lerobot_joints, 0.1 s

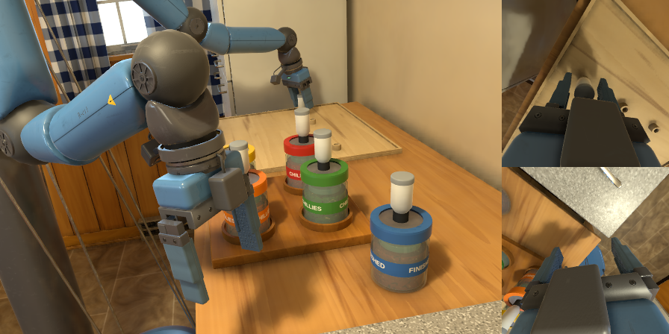R joints 36 -2 116 0 -106 0, 371 -430 125, 11 -8 -99, -60 -80 0, 94. L joints 31 35 47 0 -67 0, 603 524 42, 22 13 -97, 51 -86 0, 51. Torso joints 829. Base. Camera 416 -826 410, -1 92 -39, 99 -4 -10
{"right_j1.pos": 36.5, "right_j2.pos": -1.9, "right_j3.pos": 116.2, "right_j4.pos": 0.0, "right_j5.pos": -106.2, "right_j6.pos": 0.3, "right_grip.pos": 100, "left_j1.pos": 30.5, "left_j2.pos": 35.3, "left_j3.pos": 46.9, "left_j4.pos": 0.0, "left_j5.pos": -67.2, "left_j6.pos": 0.2, "left_grip.pos": 54, "t1.pos": 828.7, "forward.pos": 0.0, "left.pos": 0.0, "turn_left.pos": 0.0}

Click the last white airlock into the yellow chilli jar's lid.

{"right_j1.pos": 36.5, "right_j2.pos": -1.9, "right_j3.pos": 116.2, "right_j4.pos": 0.0, "right_j5.pos": -106.2, "right_j6.pos": 0.3, "right_grip.pos": 100, "left_j1.pos": 30.5, "left_j2.pos": 35.4, "left_j3.pos": 46.8, "left_j4.pos": 0.0, "left_j5.pos": -67.1, "left_j6.pos": 0.2, "left_grip.pos": 19, "t1.pos": 828.7, "forward.pos": 0.0, "left.pos": 0.1, "turn_left.pos": 0.0}
